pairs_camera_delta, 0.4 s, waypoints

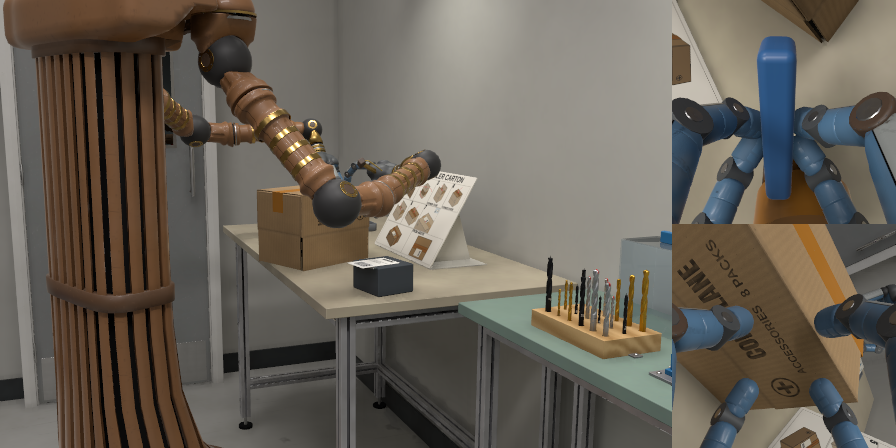R 57 -87 2113, -65 25 72, 64 -33 69, 70, tips 0 -45 179, 44 0 179, 0 45 179, -44 0 179. L -18 -82 2490, 26 92 -31, -85 6 -52, 19, tips 0 19 176, 23 -8 177, 12 -19 176, -14 5 173. Base. Camera 467, 0 -99 -16

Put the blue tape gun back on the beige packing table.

R: position x=-11 y=+29 z=+4 rotation rx=+14.8 ry=-3.4 rz=-3.4 grip=+1 thumb thumb_x=+0 thumb_y=+0 thumb_z=+0 index index_x=+0 index_y=+0 index_z=+0 middle middle_x=+0 middle_y=+0 middle_z=+0 ring ring_x=-1 ring_y=+0 ring_z=+0 | L: position x=-24 y=+38 z=+17 rotation rx=+13.5 ry=+20.1 rz=+11.6 grip=-15 thumb thumb_x=-2 thumb_y=-13 thumb_z=-8 index index_x=-21 index_y=+19 index_z=-12 middle middle_x=-4 middle_y=+20 middle_z=-13 ring ring_x=+21 ring_y=-12 ring_z=-16 | base forward=+0 left=+0 turn_left=+0.0
